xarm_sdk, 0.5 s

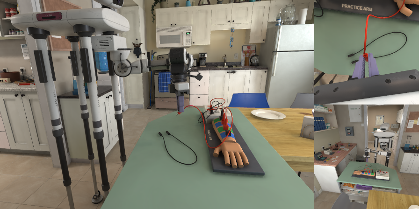R 593 -290 155, 5 0 -100, 34 -94 2, 10. Base. Camera 625 -1049 392, -17 95 -27, 99 17 -3
arm.set_servo_cartesian([593.5, -290.1, 155.1, 179.0, -2.8, 19.9])
arm.set_gripper_position(76)
base.move(0.0, 0.0, 0.0)

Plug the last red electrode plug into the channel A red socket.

arm.set_servo_cartesian([650.9, -152.5, 174.3, 179.4, -23.5, 6.1])
arm.set_gripper_position(0)
